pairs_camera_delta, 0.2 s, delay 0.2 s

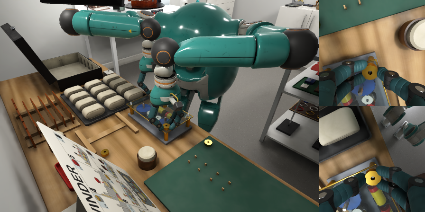R -29 -62 820, 1 82 57, 95 -18 26, 13, tips 0 -16 145, 12 14 146, -12 14 146. L 19 59 643, 2 82 57, -93 23 -29, 14, tips 0 15 146, 12 -15 146, -12 -16 146. Base. Camera 1291, -1 -82 -57

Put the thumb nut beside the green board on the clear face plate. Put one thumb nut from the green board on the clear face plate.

R: position x=+0 y=+0 z=+0 rotation rx=+0.4 ry=+44.7 rz=+30.9 grip=-13 thumb thumb_x=+0 thumb_y=+14 thumb_z=-6 index index_x=+0 index_y=-12 index_z=-5 middle middle_x=+0 middle_y=-10 middle_z=-4 | L: position x=+0 y=-1 z=+3 rotation rx=+0.9 ry=+45.1 rz=+32.0 grip=-14 thumb thumb_x=+0 thumb_y=-14 thumb_z=-6 index index_x=+0 index_y=+12 index_z=-5 middle middle_x=+0 middle_y=+11 middle_z=-4 | base forward=+0 left=+0 turn_left=+0.0
